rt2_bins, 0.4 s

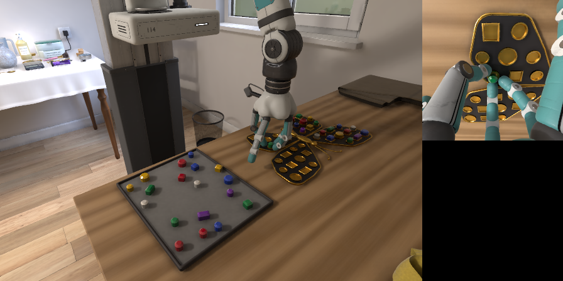R 550 89 22, 0 0 -100, 81 59 0, 19, tips 0 -17 147, 107 -35 134, 10 15 147, -11 14 148, -107 -35 133. Camera 931 -385 385, -70 50 -52, 59 81 -2

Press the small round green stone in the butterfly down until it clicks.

0 128 128 133 128 128 128 219 128 129 127 131 127 126 127 128 127 129 127 127 125 127 126
